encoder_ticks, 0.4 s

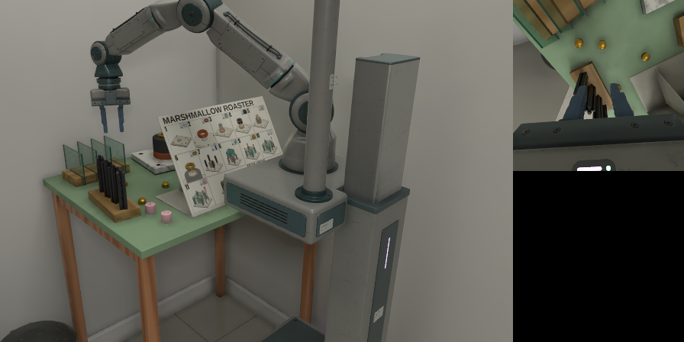R joints -36 46 -17 74 19 66 43, 594 289 206, -10 5 -99, -46 -89 0, 35. Torso joints 592. Base. Camera -675 960 617, 65 -67 -37, -71 -70 2
1633,2573,1855,2889,2261,2803,2536,35,592,0,0,2048

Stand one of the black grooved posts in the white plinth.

1531,2588,1841,2903,2229,2730,2551,35,593,0,0,2048
